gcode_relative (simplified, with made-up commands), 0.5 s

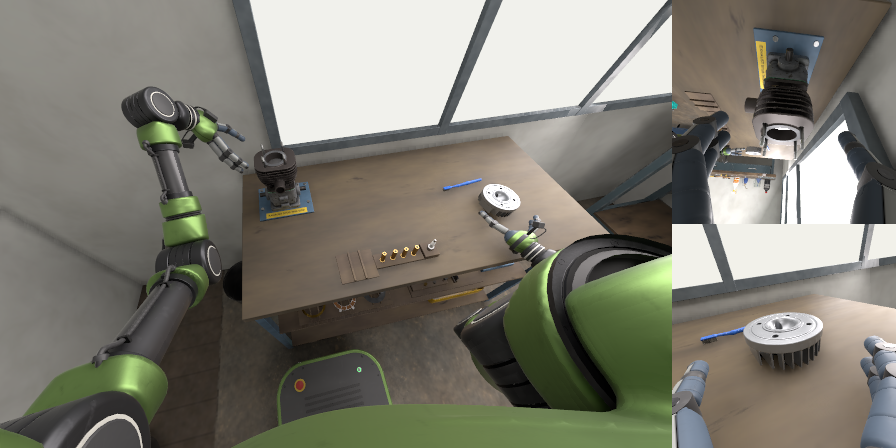R 459 -710 42, 93 -34 -18, -35 -94 -4, 126, tips 0 -89 137, 12 88 138, -12 88 138. L 736 134 249, 0 -57 -82, 100 1 -1, 120, tips 0 69 145, 12 -68 147, -12 -67 147. Base. Camera 104 -17 709, 56 -12 -82, -22 -98 0

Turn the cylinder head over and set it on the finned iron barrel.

T1 G91 G1 X59.9 Y-20.7 Z-13.8 A0.1 B0.0 C-0.5 S126.1
T2 G91 G1 X0.2 Y-0.3 Z-0.1 A0.0 B0.0 C0.0 S119.9
